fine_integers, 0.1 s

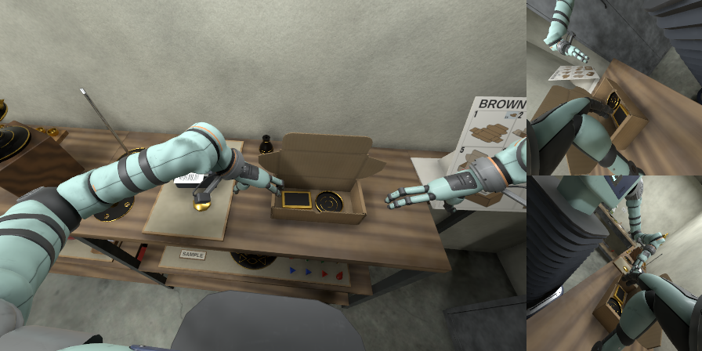R 362 -296 141, -2 14 -99, -8 99 14, 81, tips 13 -31 89, 18 110 90, 3 111 91. L 393 55 108, 20 2 -98, -7 100 1, 81, tips 13 13 101, 18 -92 103, 3 -92 104. Base. Head 6 50. Camera 102 7 577, 59 7 -81, 10 -99 -1
36232,-29633,14111,1290,-31183,-2253,8060,1281,-3125,8906,1767,10979,9001,299,11055,9104,39336,5506,10829,-1035,29403,180,8060,1330,1339,10145,1795,-9177,10286,320,-9232,10359,0,0,0,1046,8723

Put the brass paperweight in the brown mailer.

36248,-29674,14085,1291,-31194,-2244,8060,1274,-3127,8900,1786,10953,8980,307,11074,9095,38238,10924,10703,-914,29590,349,8060,1323,1340,10142,1778,-9179,10251,323,-9236,10354,-7,-8,0,1043,8723
